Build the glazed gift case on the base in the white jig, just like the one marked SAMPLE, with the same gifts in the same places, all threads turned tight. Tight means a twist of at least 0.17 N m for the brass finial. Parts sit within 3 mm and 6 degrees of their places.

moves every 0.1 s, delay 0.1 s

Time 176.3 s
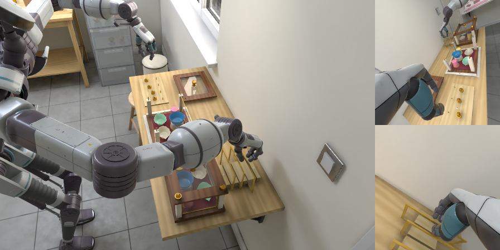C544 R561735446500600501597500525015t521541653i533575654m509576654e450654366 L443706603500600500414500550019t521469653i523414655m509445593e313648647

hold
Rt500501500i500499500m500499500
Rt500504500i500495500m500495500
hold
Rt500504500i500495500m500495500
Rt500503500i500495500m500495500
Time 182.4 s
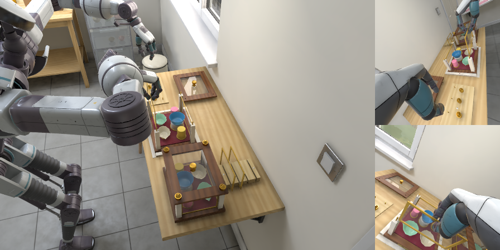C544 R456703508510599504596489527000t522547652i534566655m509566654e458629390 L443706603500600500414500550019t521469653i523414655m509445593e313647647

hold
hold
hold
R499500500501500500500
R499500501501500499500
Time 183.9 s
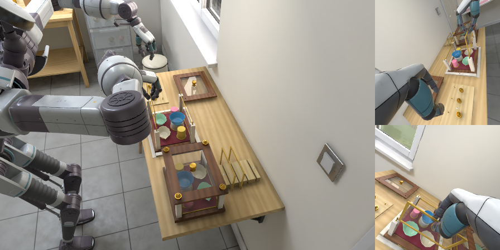C544 R456703508511599505596488527000t522547653i533566655m509566654e458628390 L443706603500600500414500550019t521469653i523414655m509445593e313647647

R500501500
R500503500
R500504499500501500500
R500504499
R500503499
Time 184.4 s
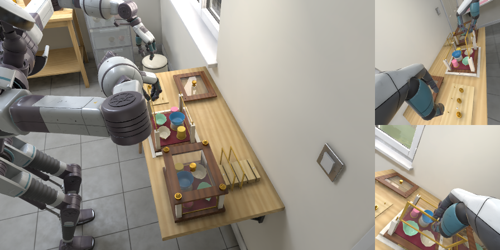C544 R456704508511599505596488526000t522547653i534567655m509566654e458629390 L443706603500600500414500550019t521469653i523414655m509445593e313647647

R500502499
R500503500
R500505501499500500500
R501506502498500500500
R500507502498500500500
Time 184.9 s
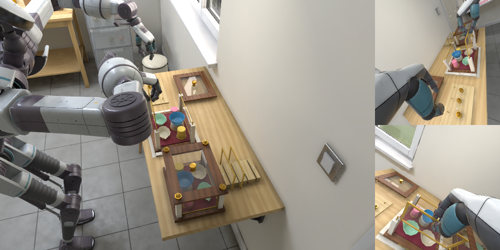C544 R456705508511599504596488526000t522547653i533566655m509566654e458630391 L443706603500600500414500550019t521469653i523414655m509445593e313647647

hold
R500505501499500500500
hold
hold
hold
R500499501
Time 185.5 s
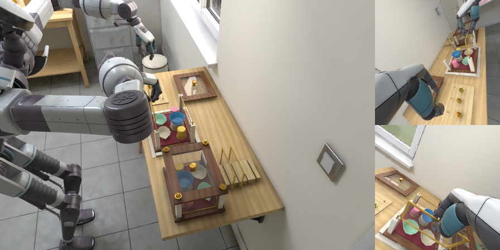C544 R456706508512599502596488526000t521547653i533566655m509566654e459630393 L443706603500600500414500550019t521469653i523414655m509445593e313647647

R500495501
R501492501t502507498m499497498
R501491500
R500494499
hold
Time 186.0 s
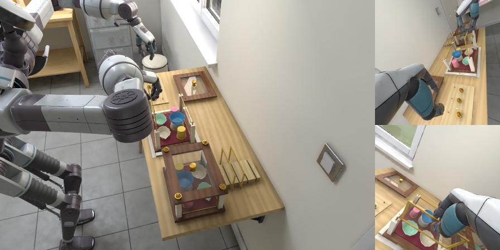C544 R457703508511599502596488526000t521547653i534566655m509566654e458629392 L443706603500600500414500550019t521469653i523414655m509445593e313647647

hold
hold
hold
hold
hold
R499501502499499501500e500496503
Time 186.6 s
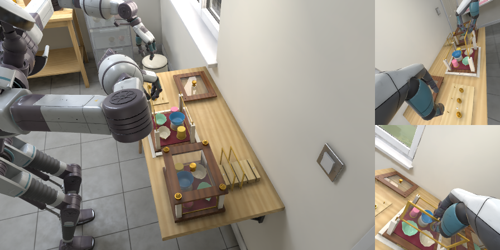C544 R456703508511599502596489526000t521547653i534566655m509566654e458628392 L443706603500600500414500550019t521469653i523414655m509445593e313647647

R499501503498499503500
R500501503498499503500
R500502503498499503500
hold
hold
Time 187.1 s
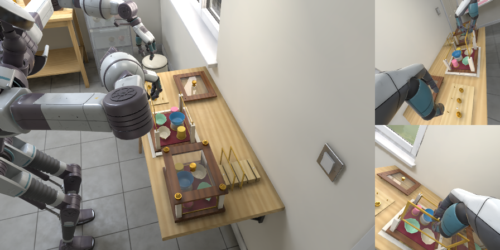C544 R456704510507600499596494528000t521547653i534566655m509566654e459627394 L443706603500600500414500550019t521469653i523414655m509445593e313647647

hold
hold
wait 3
R501502499m500498499
R501503499
R500504499
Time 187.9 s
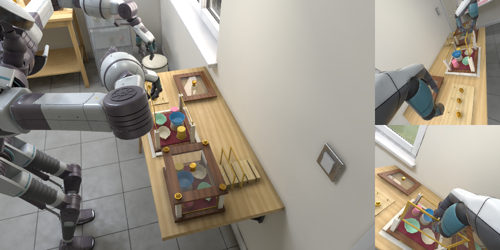C544 R456704509507600499596494528000t521547653i534566655m509566654e459627394 L443706603500600500414500550019t521469653i523414655m509445593e313647646

R500505500
R500504501
R500503502
R500502501501500500500
R500503499
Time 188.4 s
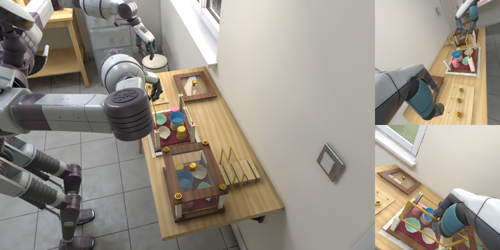C544 R456706510507600499596494528000t521547653i534566655m509567654e459629394 L443706603500600500414500550019t521469653i523414655m509445593e313647646

R500505498502500501500
R501505498502500501500
R501503498
hold
hold
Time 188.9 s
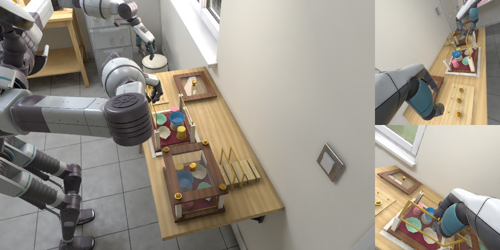C544 R457708509506600502596494528000t521547653i533566655m509567654e459631391 L443706603500600500414500550019t521469653i523414655m509445593e313647647

hold
hold
R500496500
R500492500e499493499
R500490500t501508498m500496499e498490500
R499491500
